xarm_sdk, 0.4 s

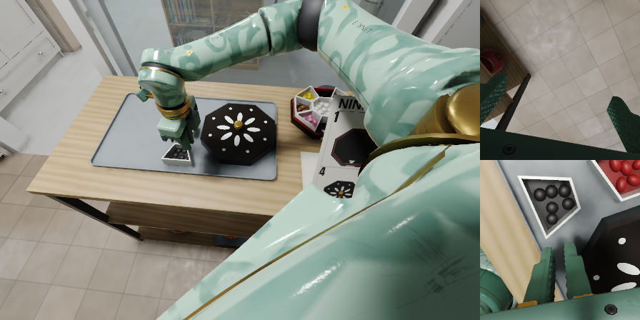R 482 -156 98, -1 0 -100, 60 -80 0, 12. L 342 384 120, 0 0 -100, 0 100 0, 110. Base. Camera 139 -44 549, 40 -34 -85, -65 -76 0
right.set_servo_cartesian([481.8, -155.6, 98.4, -180.0, 0.4, 36.9])
right.set_gripper_position(92)
left.set_servo_cartesian([342.1, 384.1, 120.5, 179.9, -0.1, -180.0])
left.set_gripper_position(850)
base.move(0.0, 0.0, 0.0)

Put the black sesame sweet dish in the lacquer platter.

right.set_servo_cartesian([499.2, -114.2, 75.1, -179.8, 0.0, 43.8])
left.set_servo_cartesian([342.1, 383.9, 120.5, 180.0, 0.0, -180.0])
base.move(0.0, -0.2, 0.0)
